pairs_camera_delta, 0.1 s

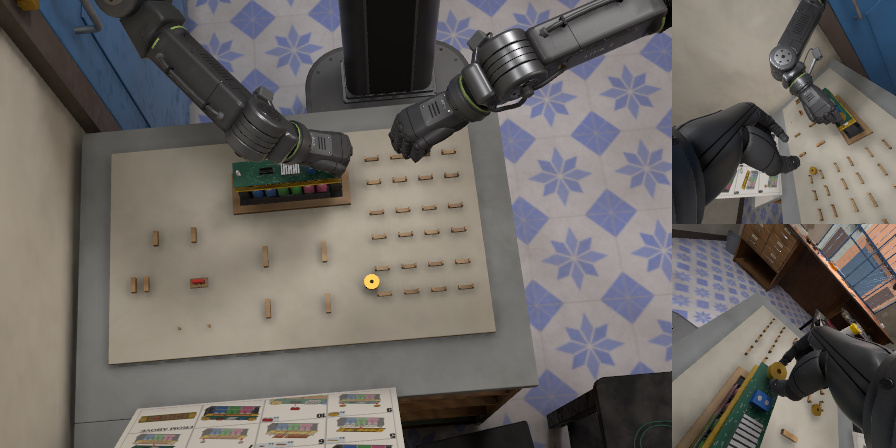R -6 -102 1347, 7 30 95, 99 -10 -4, 11, tips 13 22 104, 13 54 105, 6 38 53, -9 35 47, -18 35 43. L 109 -111 1174, -7 44 89, 97 -19 16, 13, tips 12 -21 105, 13 -57 105, 6 -37 62, -8 -34 55, -18 -32 50. Base. Camera 1364, -6 -32 -95

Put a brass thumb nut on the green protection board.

R: position x=+1 y=+1 z=+3 grip=-11 thumb thumb_x=+1 thumb_y=+8 thumb_z=-2 index index_x=+1 index_y=-9 index_z=-3 middle middle_x=+0 middle_y=+0 middle_z=+1 ring ring_x=+0 ring_y=+0 ring_z=+0 little little_x=+0 little_y=+0 little_z=+0 | L: position x=+0 y=+0 z=+0 grip=-1 thumb thumb_x=+0 thumb_y=+0 thumb_z=+0 index index_x=+0 index_y=+0 index_z=+0 middle middle_x=+0 middle_y=+0 middle_z=+0 ring ring_x=+0 ring_y=+0 ring_z=-1 little little_x=+0 little_y=+0 little_z=+0 | base forward=+0 left=+0 turn_left=+0.0
